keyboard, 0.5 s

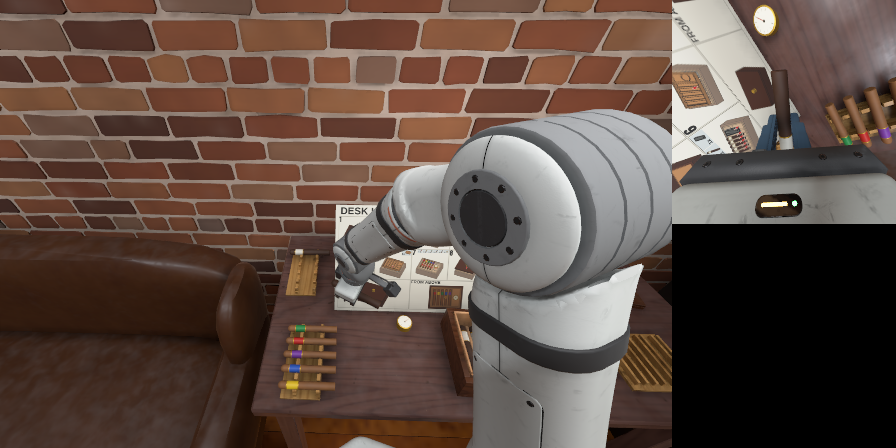R 49 588 443, 5 96 29, -48 28 -83, 19. Base. Camera 707, 0 64 77, 100 0 0

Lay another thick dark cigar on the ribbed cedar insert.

> d114 f2 s37 k6 e20 j6 x6
